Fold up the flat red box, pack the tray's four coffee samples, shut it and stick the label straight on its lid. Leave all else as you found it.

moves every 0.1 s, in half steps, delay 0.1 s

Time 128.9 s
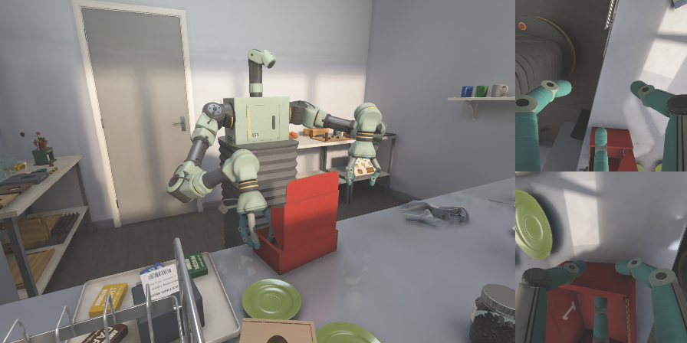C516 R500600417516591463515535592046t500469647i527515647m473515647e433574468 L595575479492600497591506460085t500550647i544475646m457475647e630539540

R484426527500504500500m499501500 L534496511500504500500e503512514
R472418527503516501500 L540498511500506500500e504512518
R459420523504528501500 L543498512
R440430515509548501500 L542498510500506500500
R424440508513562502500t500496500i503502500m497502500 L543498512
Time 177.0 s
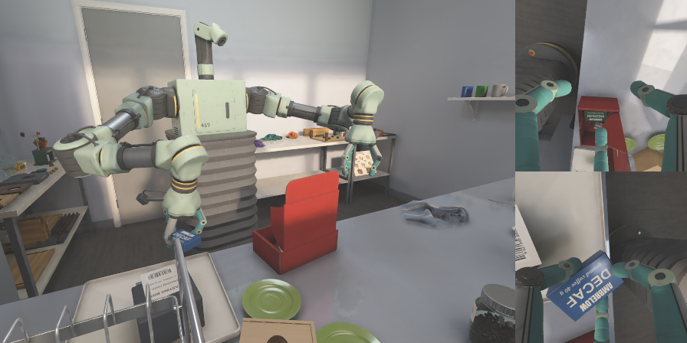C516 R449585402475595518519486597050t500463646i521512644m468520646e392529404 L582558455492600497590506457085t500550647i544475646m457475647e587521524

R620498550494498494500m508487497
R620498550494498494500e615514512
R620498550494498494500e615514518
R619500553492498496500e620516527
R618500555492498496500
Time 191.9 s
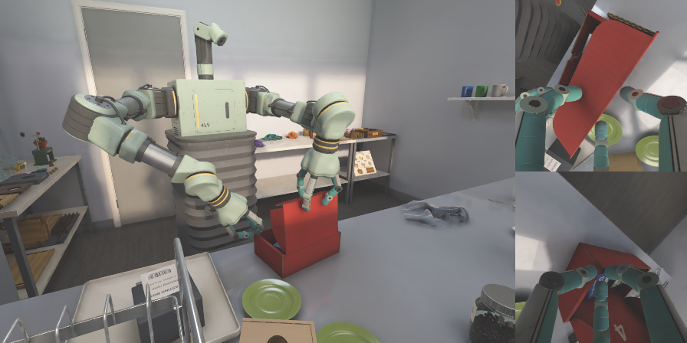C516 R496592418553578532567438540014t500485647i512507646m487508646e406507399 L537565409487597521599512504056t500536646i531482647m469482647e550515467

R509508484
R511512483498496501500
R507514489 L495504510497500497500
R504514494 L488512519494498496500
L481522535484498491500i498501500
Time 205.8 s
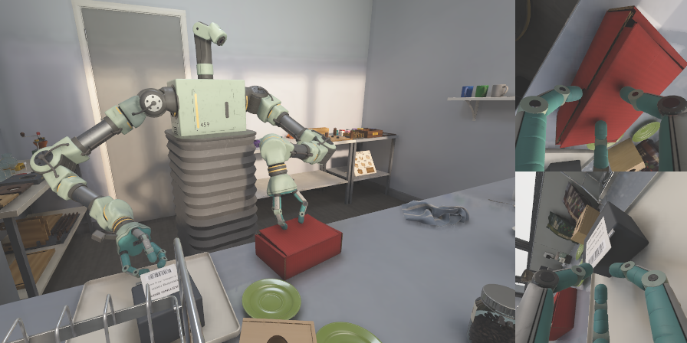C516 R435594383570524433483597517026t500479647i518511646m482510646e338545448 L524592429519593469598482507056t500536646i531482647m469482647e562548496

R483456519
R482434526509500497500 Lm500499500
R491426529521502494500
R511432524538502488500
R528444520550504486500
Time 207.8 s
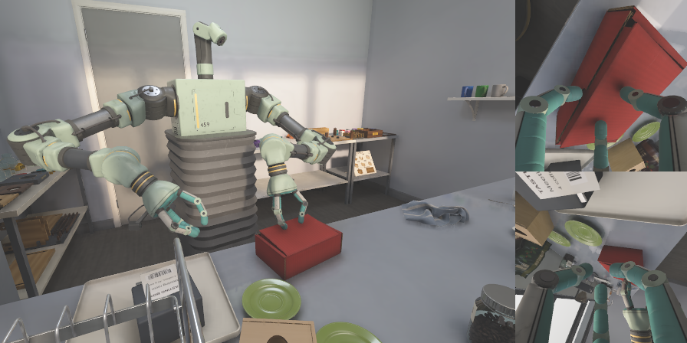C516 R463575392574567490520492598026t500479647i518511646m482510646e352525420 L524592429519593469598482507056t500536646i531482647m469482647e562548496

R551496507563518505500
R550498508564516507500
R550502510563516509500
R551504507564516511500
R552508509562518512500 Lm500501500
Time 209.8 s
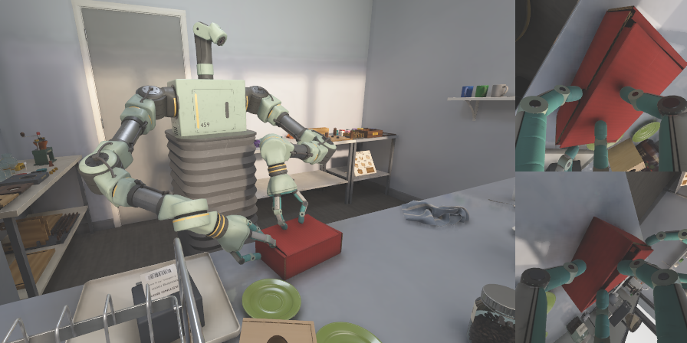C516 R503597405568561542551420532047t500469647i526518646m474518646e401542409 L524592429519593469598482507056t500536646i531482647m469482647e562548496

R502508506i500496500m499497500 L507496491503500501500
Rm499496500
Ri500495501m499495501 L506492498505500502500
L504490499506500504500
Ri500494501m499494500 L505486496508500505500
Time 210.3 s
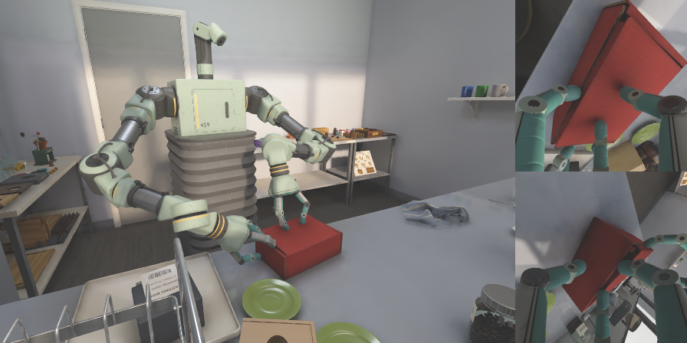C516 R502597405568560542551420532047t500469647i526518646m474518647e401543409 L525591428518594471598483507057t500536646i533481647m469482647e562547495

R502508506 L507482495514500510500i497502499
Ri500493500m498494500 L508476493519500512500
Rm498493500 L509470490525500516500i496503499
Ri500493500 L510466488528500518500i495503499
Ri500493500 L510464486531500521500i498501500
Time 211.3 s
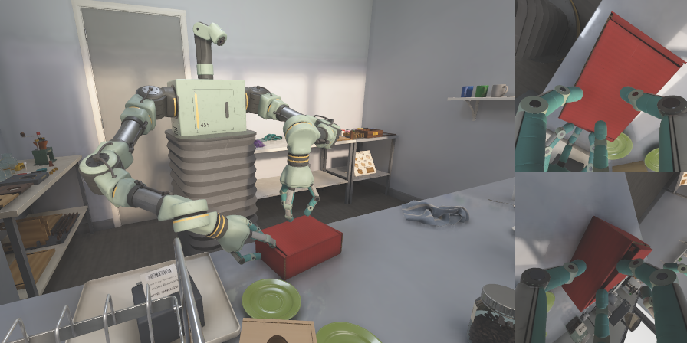C516 R503596405568560542551420532045t500469647i526516647m474516647e401543409 L528580424496600507600504504055t500536646i530482646m469482647e562531483

L497442516e511462496
L501442521e516464503
L514436522
Ri500492500 L528430524
Rm497493500 L532434523
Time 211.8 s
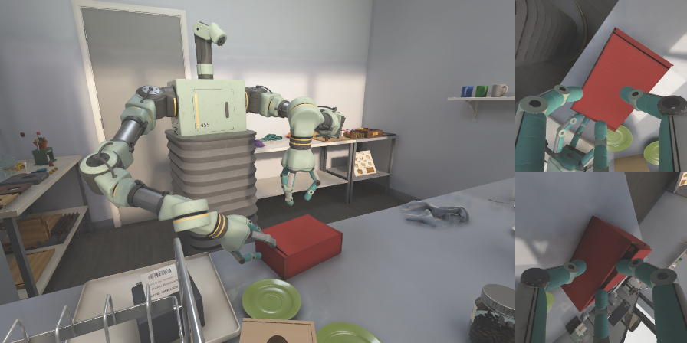C516 R503596405568560543551420532045t500469647i526516646m474515646e401543409 L528567427494599509600505504056t500536646i531482646m469482647e565521482

L528444520
Ri501492500 L517466513
hold
hold
L501498502
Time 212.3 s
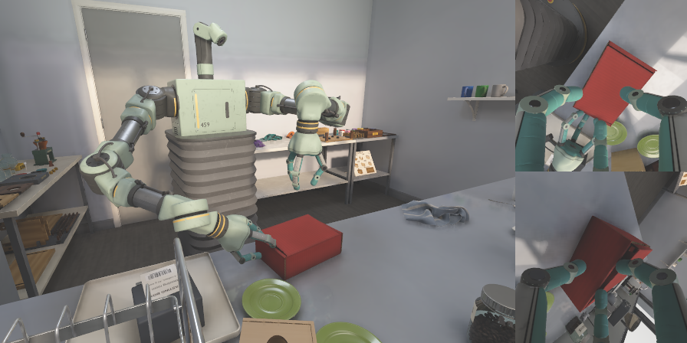C516 R503596405568560543551420532045t500469647i526515647m474515646e401543409 L533559430494599509600505504056t500536646i531482646m469482647e570513485

hold
L501500502
L497514497494500496500
L493532492487500492500
Rm497493501 L486556486478500487500e486568503
L482576481472500482500
L481588477467500478500
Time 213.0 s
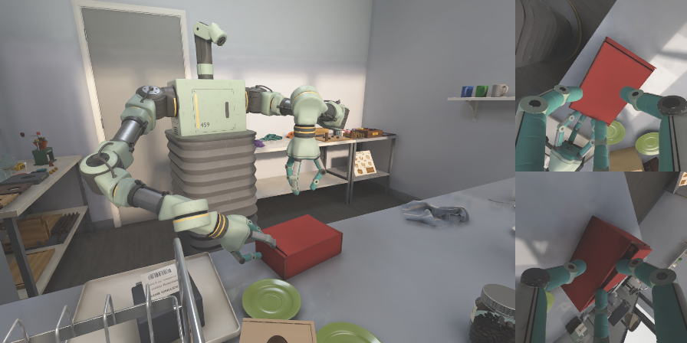C516 R503596405568560543551420532045t500469647i526515647m474515646e401543409 L532563428498600503600502504056t500536646i531482646m469482647e569517485

Rm496493500 L480590475467500478500
L484580480472500482500
L489570487481500488500
L494552496489500493500e478558514
Rm495494500 L497538499
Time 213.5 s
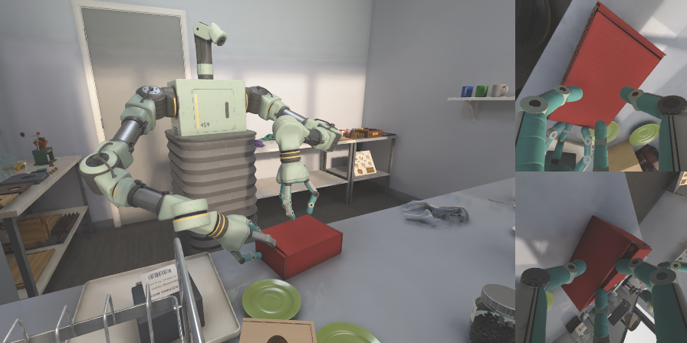C516 R503596405568560542551420532045t500469647i526515647m474515647e401543409 L529581423512598482599489505056t500536646i531482646m469482647e564536488

L501520502497500499500
hold
hold
Ri501492499 L501498502
hold
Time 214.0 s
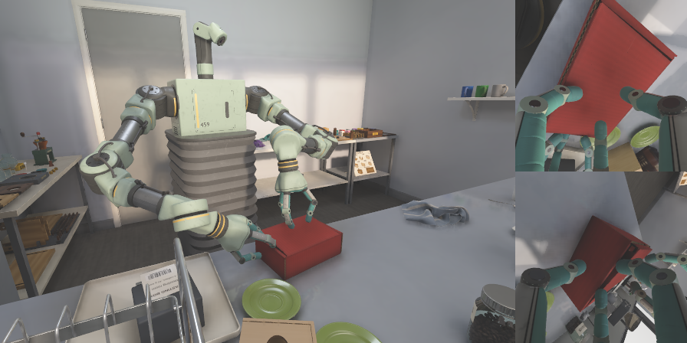C516 R503596405568560542551420532045t500469647i527515646m474515646e401542409 L528587423513597480599488505056t500536646i531482646m469482647e562542490

Rm495494500
L500502500
L500506500
L501510502
Rm494494501 L501510502
L501510502
L501512502
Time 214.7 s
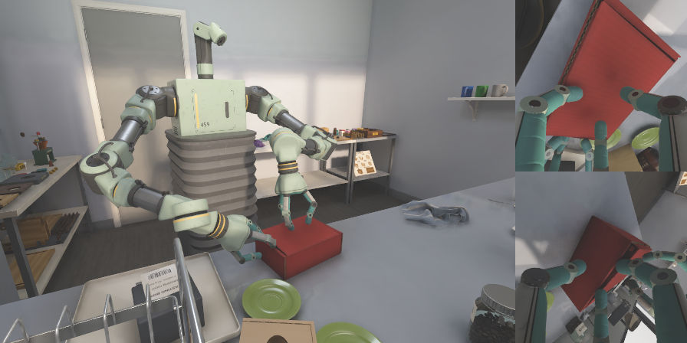C516 R503596405568560542551420532045t500469647i526515646m474515646e401543409 L528588422513597480599488505055t500536646i531482646m469482647e561543490

Ri501492500 L501514502
L501514502
L503512501
L500510500i501499501
L500508500
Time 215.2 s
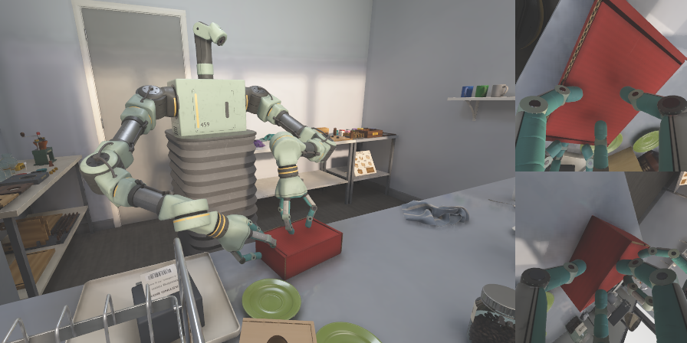C516 R503596405568560542551420532046t500469647i526515647m473515647e401543409 L528591423513597480599488506055t500536646i531482646m469482647e561545491

L500504500
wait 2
Rm496494500 L503506501
R497510503 Li502498502
R497498503 L503508501
R494482500 L502504499i503498502
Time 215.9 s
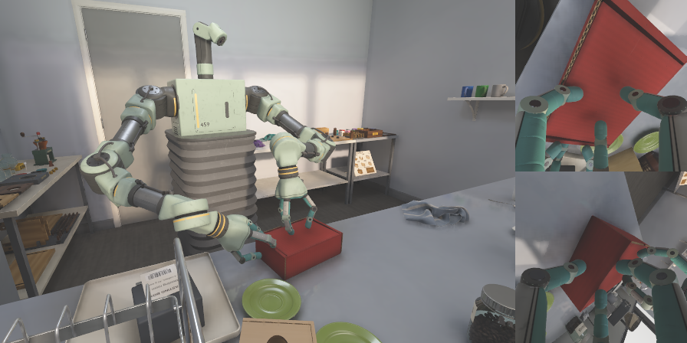C516 R503596405568560542551420532045t500469647i526515647m473515647e402543409 L528592423513597480599488505055t500536646i530483646m469482647e561545491

R471458485 L502492499
R445436466498498501500t500504500i496496500m504498500 L500474500
R419422453490496497500t500505500i493502500m508502500 L501452502500500500500
R409424454481494494500t500505500i492502500m508502500 L500432500503500503500
R412436468465490491500t500505500m507500500 L505424496511498507500i499501499
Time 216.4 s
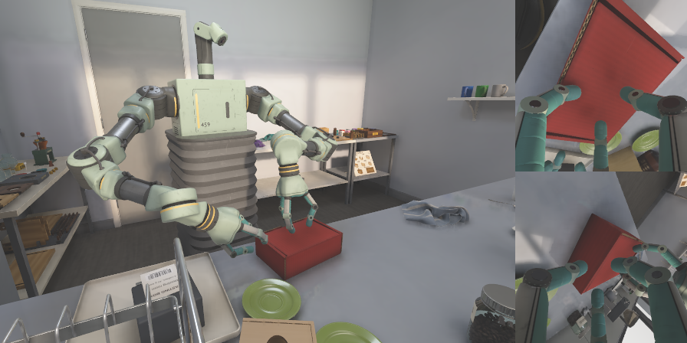C516 R496588400567561542551421534038t500472647i524509647m473511647e394537407 L529589422513597480599488505057t500536646i533481648m469482647e562543490

R425450480451488488500t500505500i497500500m506499500e417462504 L507428491519500512500
R441464489442484487500t500508497i490495496m510495496 L509440488522500513500i499501499
R449472495440484486500t500502500i499500500m502499500 L509456488519500512500
R453478498440484486500 L504474494
R451482501440484487500 L502486499
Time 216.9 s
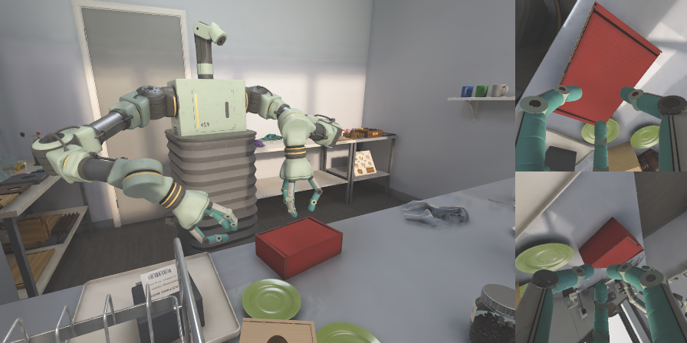C516 R480578395569568525541434563020t500481645i514508645m484509645e375529409 L530575420506600492600495505056t500536646i531482647m469482647e563529484

R451484499441484489500 L499494504501500502500
R451488501440484492500 L501496504
R453490500440484492500
R453494500439484494500
R453496500439484496500
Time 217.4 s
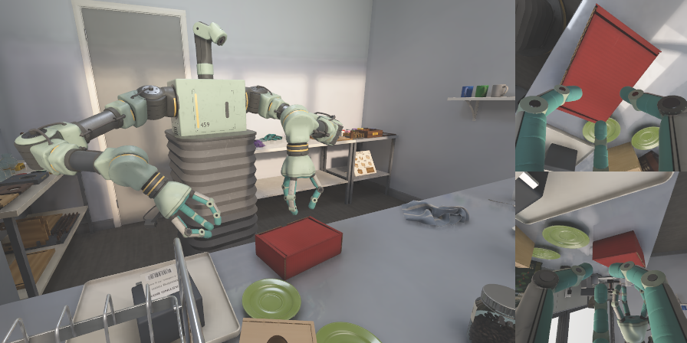C516 R469575393573569503528467590025t500479647i518510646m482510647e360527415 L530574420504600494600497505056t500536646i531482647m469482647e563528483

R453498498438484499500
R453500500438484499500
R453500500439484501500
R453498500439486503500
R453498498438488505500
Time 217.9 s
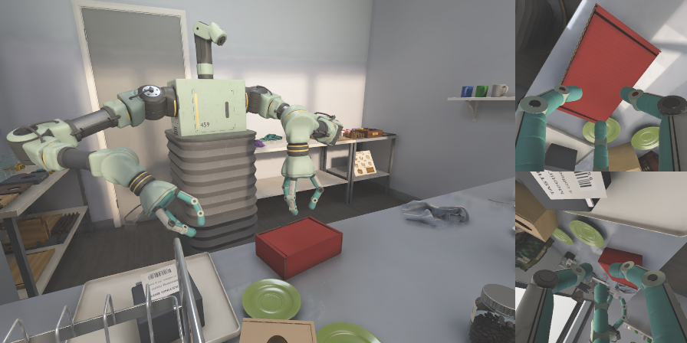C516 R459575392574564481516511598025t500479647i518510646m482510647e348525423 L530574420504600494600497505056t500536646i531482647m469482647e563528483

R453498498436488506500
R453500498437488508500
R453504498438488510500
R453506498438490510500
R453510500438490512500
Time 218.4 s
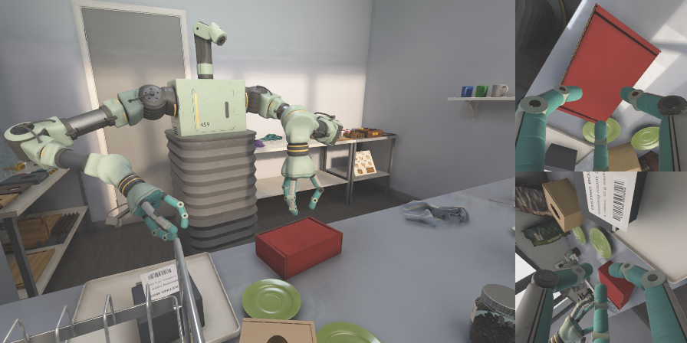C516 R448575390574554460505554584025t500479647i518510646m482510647e339525432 L530574420504600494600497505056t500536646i531482647m469482647e563528483

R453512498436492512500
R454516497437494514500
R454522495438496516500
R456528497438496516500
R459536493438496516500
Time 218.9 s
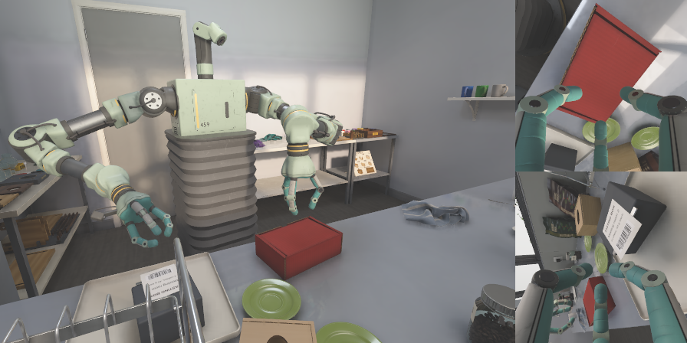C516 R438578389572539443493586551025t500479647i518510646m482510647e333528441 L530574420504600494600497505056t500536646i531482647m469482647e563528483

R474548488448498514500
R491558480460498512500
R509562478477500506500
R520560478
R518540485
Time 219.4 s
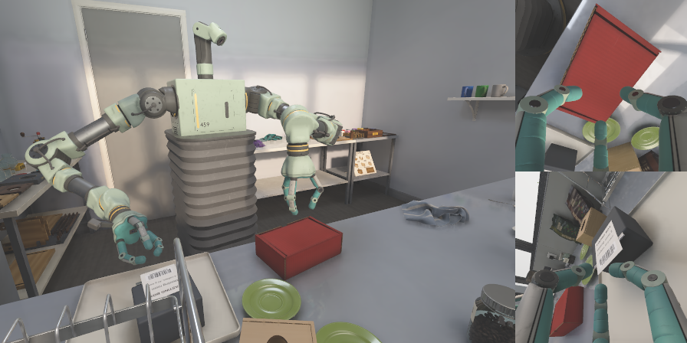C516 R433589385570525433483597518025t500479647i518510646m482510647e334542450 L530574420504600494600496505056t500536646i531482647m469482647e563528483

hold
hold
hold
hold
hold
R505496496
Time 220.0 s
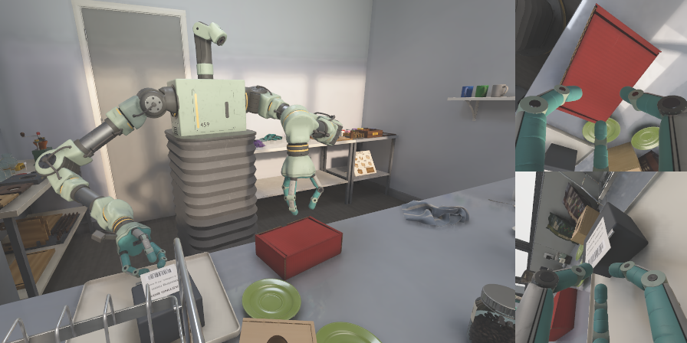C516 R435594383570524432483597517025t500479647i518510646m482510647e338549451 L530574420504600494600496505056t500536646i531482647m469482647e563528483

R510496486500502500500
R516496475
R520498467
R521498469
R516496475
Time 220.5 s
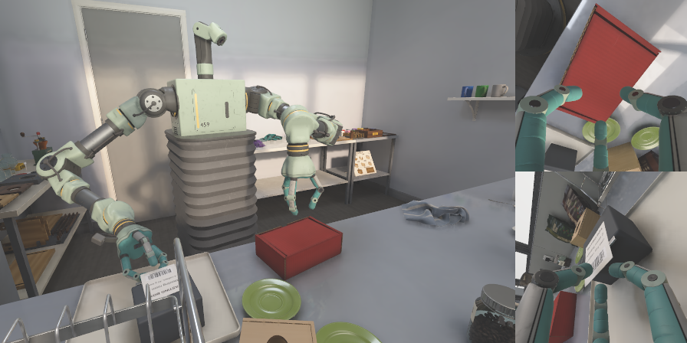C516 R438594378569524432484597517025t500479647i518510646m482510647e340550449 L530574420504600494600496505056t500536646i531482647m469482647e563528483

R510496486
hold
hold
Rt500504500i497498500m504498500
Rt500505500i496498500m505497500
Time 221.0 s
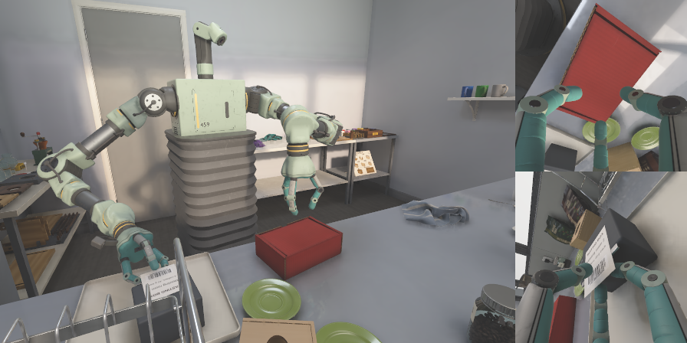C516 R439594376569524432483597517025t500479647i518510646m482510647e342551447 L530574420504600494600496505056t500536646i531482647m469482647e563528483

Rt500505500i496498500m505497500
Rt500505500i496498500m505497499
Rt500505500i496498500m505497499
Rt500505500i496498500m505497500
Rt500505500i496498500m504498500
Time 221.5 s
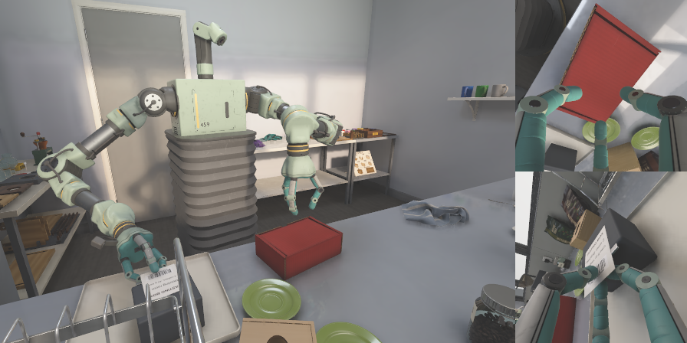C516 R439594376569524432483597518010t500488647i512507647m490506646e342551447 L530574420504600494600496505056t500536646i531482647m469482647e563528483

Rt500505500i496497500m504498500
Rt500500499i496497500m505497500
Ri495497500
Rt500503499i498499499m502498499
Rt500508498i494497496m506496496
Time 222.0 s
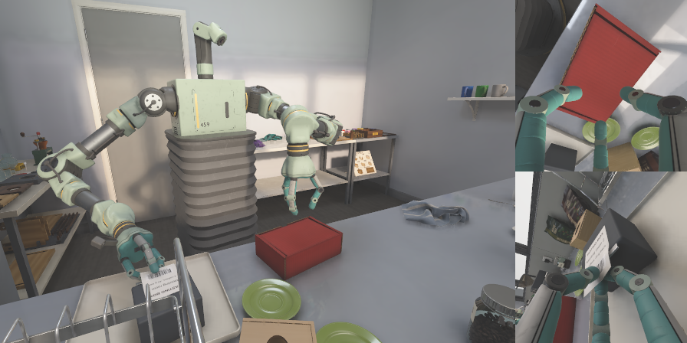C516 R439594376569524432483597518002t500489647i507504648m494504648e342551447 L530574420504600494600496505056t500536646i531482647m469482647e563528483

Rt500509497i493497495m507496494
R503490501
R504484499m507495495
R505472496
R505464492
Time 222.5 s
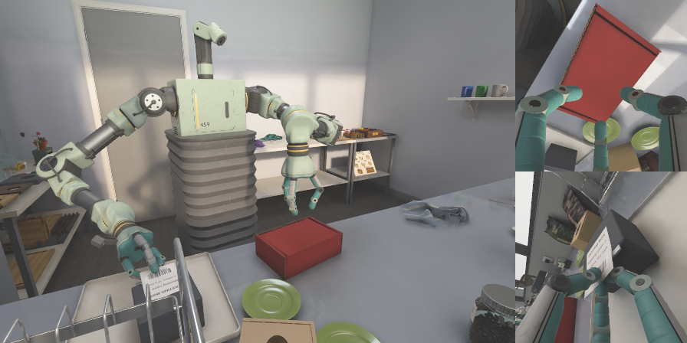C516 R440593375569524432483597518000t500492647i506505646m494505646e342550446 L530574420504600494600496505056t500536646i531482647m469482647e563528483

R509458488
R509456488
R510456488
R507456489
R506456494
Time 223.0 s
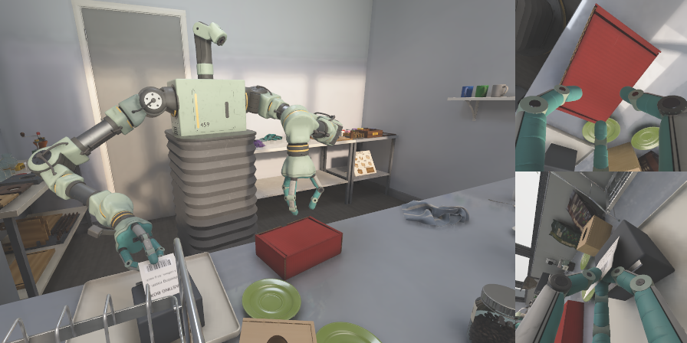C516 R441585373569524432483597518000t500492647i506505646m494504646e342545442 L530574420504600494600496505056t500536646i531482647m469482647e563528483

R504454494
R504460499
R502468499
hold
R501490502
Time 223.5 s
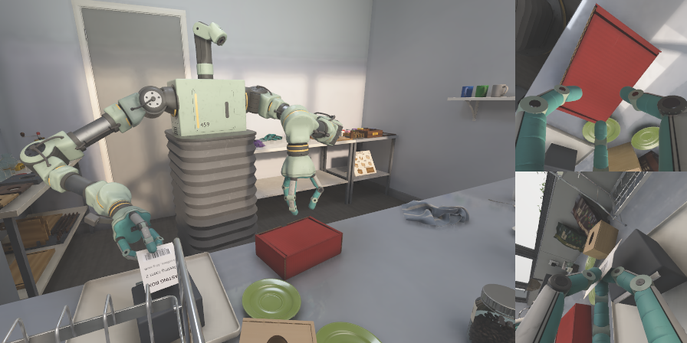C516 R442577371569524432483597518000t500492647i506505646m494504646e340539438 L530574420504600494600496505056t500536646i531482647m469482647e563528483

hold
hold
hold
R494490524 L508498504499508498500t500497501i496502500m503503500
R487484547 L514500503499518498500t500496501m504503500e497514503
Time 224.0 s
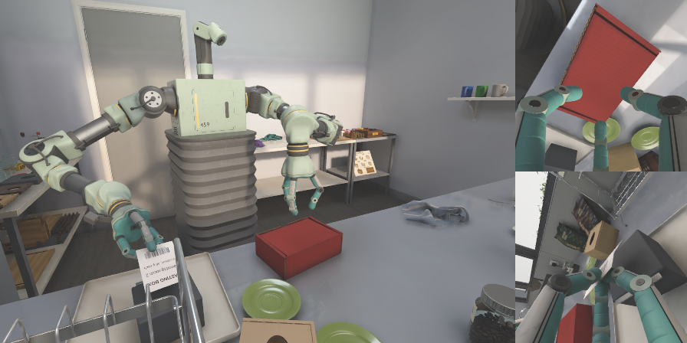C516 R442577371569524432483597518000t500492647i506505646m494504646e340538438 L530574420504600494600496505056t500536646i531482647m469482647e563528483

R485480571 L524500502501528497500t500496500i495503500m504503500e498518507
R490478580502502499500 L530502502501536497500t500498500i498501500m501501500
R514482576 L537502502501540496500t500492498i490506497m510506497
R543486565503500501500 L539504501501544496500t500497500i498501500m502501500
R578492557503500501500 L539502501501544496500t500493498i491505497m509505497
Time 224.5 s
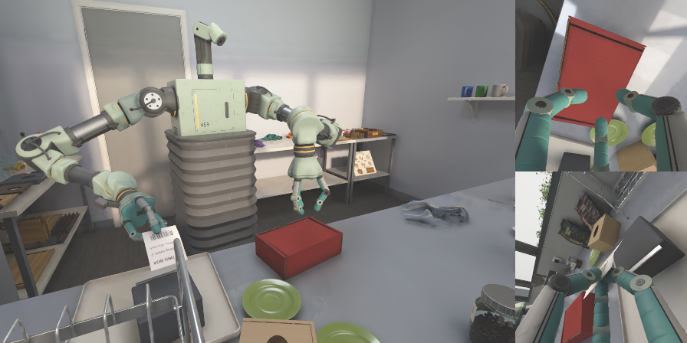C516 R441573385569525431484597519000t500492647i506505646m494504646e336535441 L536575420505600494598494482038t500528646i523487646m477487645e564531484

R602494553504500501500 L539504501501544496500t500502501i503498501m497498501
R615496554 L537502502498542494500
R618496555504500501500 L537502504498542494500
R618496555 L537502504501542496500i502499501e497522510
R618496555504500501500 L537502504501542496500
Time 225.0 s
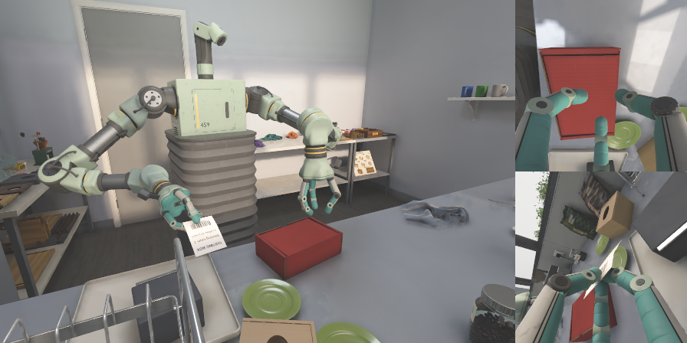C516 R463573396568527432483596521000t500492647i506505646m494504646e350552438 L544576419506599492587491451041t500529647i525486646m475486646e565534487

R617496554 L537502502501542496500
R617496554504500501500 L534502500501544496500
R617496554 L536502500501544496500
R617496554504500501500 L535502502501542496500
R615498554 L530502502499536496500
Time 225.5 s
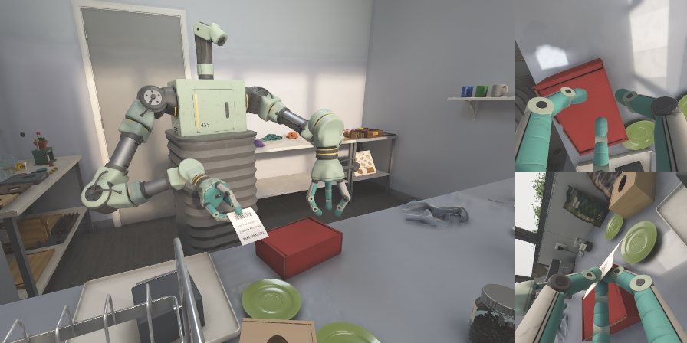C516 R489573407568529433483596524000t500492647i506505646m494504646e378570438 L552577419506599491566489426042t500529647i525485647m475486646e565537490

R615500554504500501500e636536523 L524500502499528496500
R615506554503500501500 L513498502499518498500
R612510551503500501500
R604516548503500501500
R590522542
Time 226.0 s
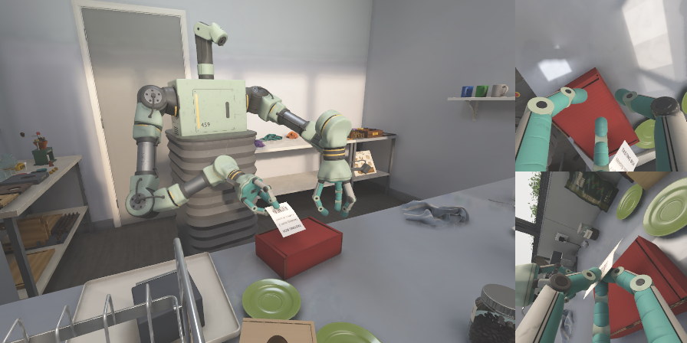C516 R514574418568531433482595526000t500492647i506505646m494504646e407579443 L556578419506599490553488416042t500529647i525485647m475486646e565539491

R564524530
R537528521
R514530510
R503530503
R498520501
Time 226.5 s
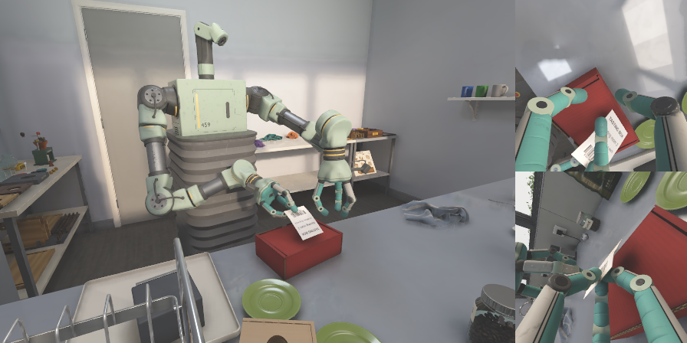C516 R526580423567532433482595527000t500492647i506505646m494504646e420581449 L556578419506599490553488416042t500529647i525485647m475486646e565539491

hold
hold
hold
hold
hold
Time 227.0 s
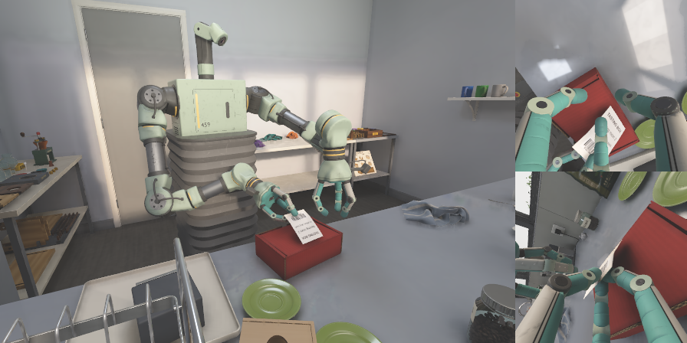C516 R526582423568532434482595527000t500492647i506505646m494504646e419581449 L556578419506599490553488416042t500529647i525485647m475486646e565539491

R496498499 L496496501
R494496500 L494494502
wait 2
L498496501
R498498501
hold
R498502501 L491498499
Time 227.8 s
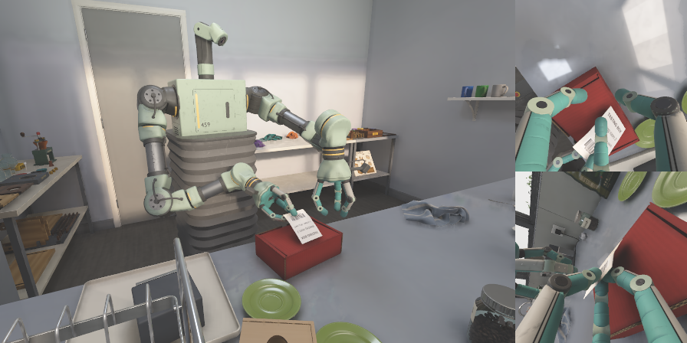C516 R525582423568532434482595527000t500492647i506505646m494504646e418581449 L556577419506599490553488416042t500529647i525485647m475486646e565538491

R494506502 L480502492
R493514505 L464506483
R490522508502498499500 L448510474
R489526510 L435512468
R488528513 L430514466e450514456
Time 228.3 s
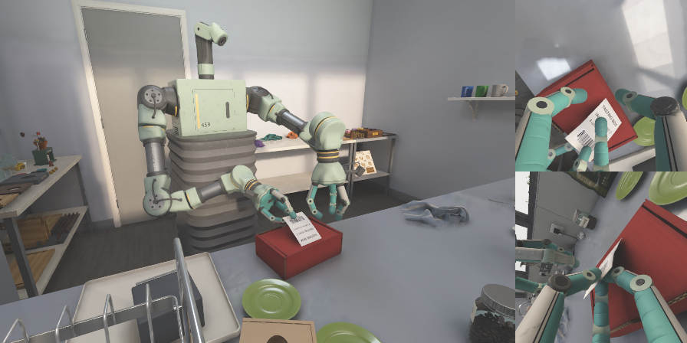C516 R525585423568532434482595527000t500492647i506505646m494504646e417581449 L550579416506599490553488416042t500529647i525485647m475486646e563539488

R488526515 L435514466e449514459
R490522514 L441514472e451516464
R493514509 L457518480e461514474
R496506506 L473528489
L486536497
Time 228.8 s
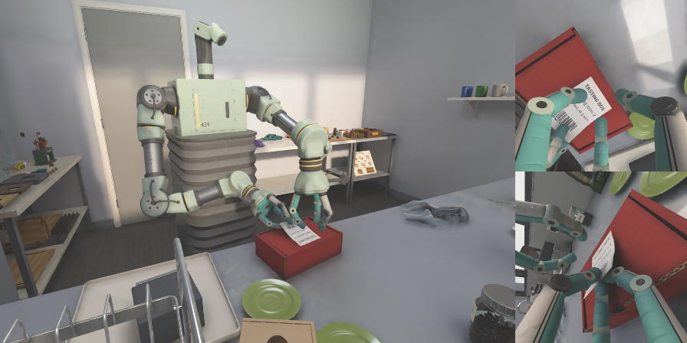C516 R523591426568532434482594528000t500492647i506505646m494504646e414583451 L538583409506599490553488416042t500529647i525485647m475486646e553542481

L496540499
L498538501
L499532503
R498498501 L499526503
L497518503
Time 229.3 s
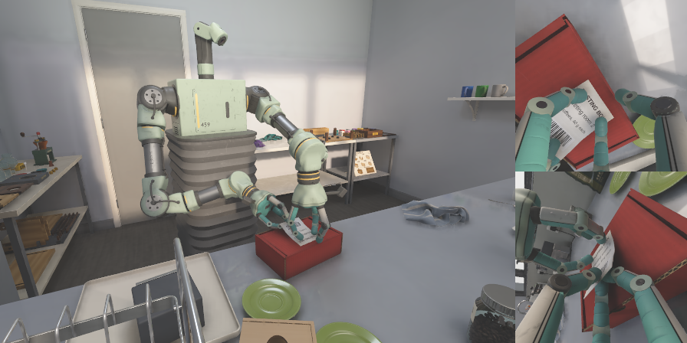C516 R523591426568532434482594528000t500492647i506505646m494504646e414583451 L537591409506599490553488416042t500529647i525485647m475486646e550547481

L498512501
hold
hold
L499510503i500500501
Rt500503498i497498498m504497498 Lm499500501
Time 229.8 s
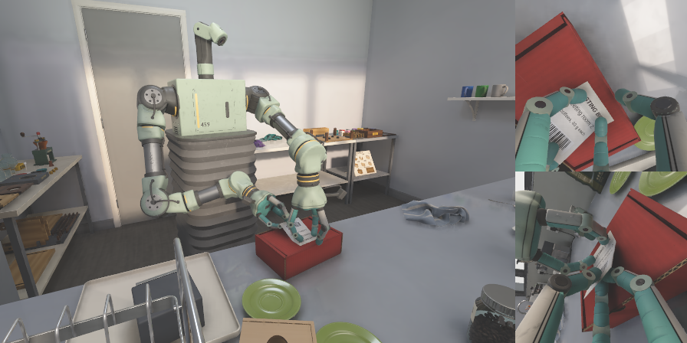C516 R523591426568532434482594527000t500492647i506505646m494504646e414582451 L537592408506599490553488416042t500529647i525485646m475485646e549547481

Rt500501500i499500500m501500500
Rt500499500i501501500m499501500
Rt500497500i502501500m497501500
Rt500497500i502501500m497502500 Li500500502
Rm497501500 Lm499499502
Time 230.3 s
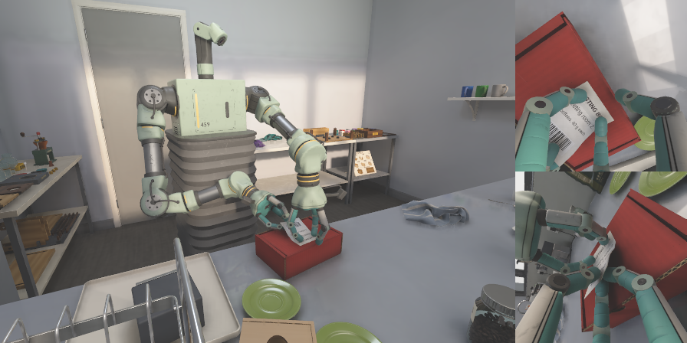C516 R522591426568532434482594527004t500490647i508506646m493506647e414583451 L537592408506599490553488416042t500529647i525485646m475486646e549547481

Ri501500500m497501500
Lm498499502
Rm497501500
Li500501501
Rm497500501 Lm497499501
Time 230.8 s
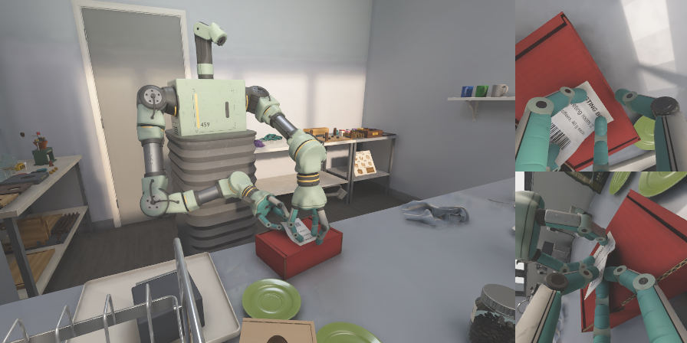C516 R522591426568532434482594528007t500488647i509507646m491507646e414583451 L537592408506599490553488416042t500529647i525485647m476486647e549547481

R498496505m497500501
R496496508
R493494511t500499500
R493496509i501500500m500499500 Li500501501m497499501
hold
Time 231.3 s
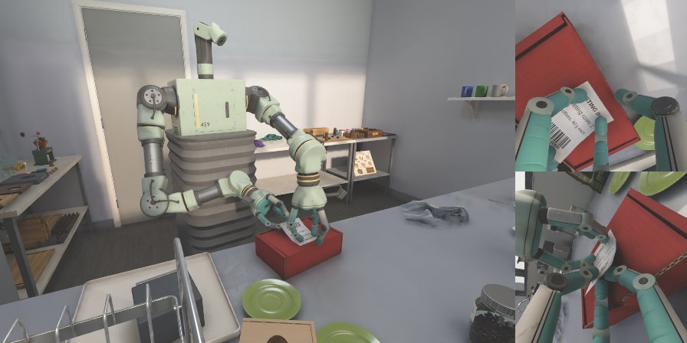C516 R522590427568532434482594528009t500488647i509506646m489507647e414583452 L537592408506599490553488416042t500529647i525485647m476486647e549547481

Lm497499501
Ri501500500 Lm496499501
hold
hold
hold
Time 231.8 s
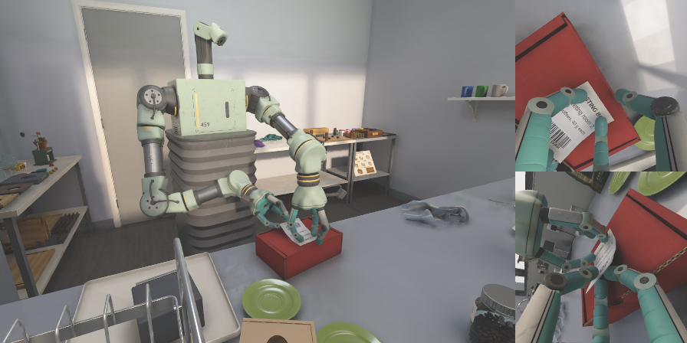C516 R521590427568532434482594528009t500487647i510506646m489506646e414583452 L537592409506599490553488416042t500529647i525485647m475486647e549547481

hold
R500498500
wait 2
R496496508t500495499i505502500m495503500
R490492514t500496499i504502500m497502500
R482486521t500489500i510506500m490506500 Lm496498501
R475482520503498501500t500483500i515509500m485509500 Li501501501
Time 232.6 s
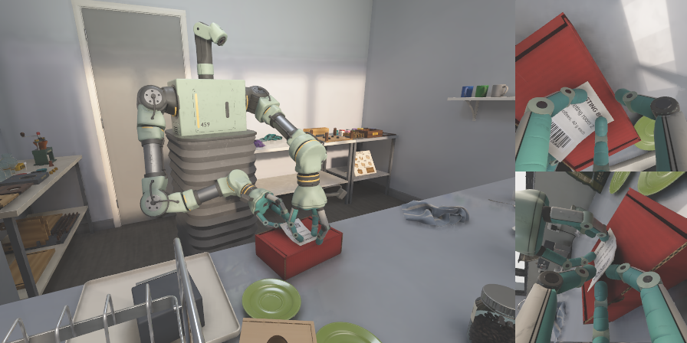C516 R521590429568532434482594527017t500483646i514508646m486508646e413583453 L537592409506599490553488416042t500529647i525485647m475486647e549547481

R465476504506494504500
R458468483509488507500 L496510501
R445460460512482510500 L496496501
R434456447515476512500 L495484504500500500500i502501501
R425458440515474512500 L486480520505500502500
